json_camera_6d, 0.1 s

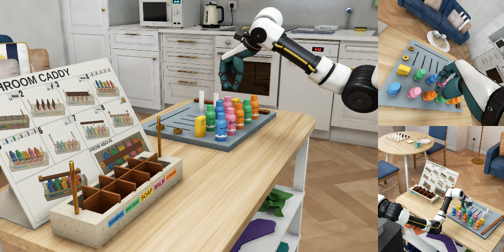R 131 -127 1209, -2 94 34, -70 -26 67, 15, tips 15 32 125, 23 62 125, 6 62 125, -10 41 66, -21 39 60. Base. Camera 429, -1 -95 -32
{"arm": {"position": [0.131, -0.127, 1.209], "rotation": [-0.713, 0.223, -0.665, -0.701, -0.256, 0.666], "gripper": 0.015, "thumb": [0.015, 0.032, 0.125], "index": [0.023, 0.062, 0.125], "middle": [0.006, 0.062, 0.125], "ring": [-0.010, 0.041, 0.066], "little": [-0.021, 0.039, 0.060]}, "base": [0.000, 0.000, 0.000]}

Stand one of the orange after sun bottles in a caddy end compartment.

{"arm": {"position": [0.153, -0.133, 1.236], "rotation": [-0.636, 0.245, -0.732, -0.772, -0.221, 0.596], "gripper": 0.015, "thumb": [0.015, 0.032, 0.125], "index": [0.023, 0.063, 0.125], "middle": [0.005, 0.062, 0.125], "ring": [-0.010, 0.041, 0.066], "little": [-0.021, 0.039, 0.060]}, "base": [0.000, 0.000, 0.000]}
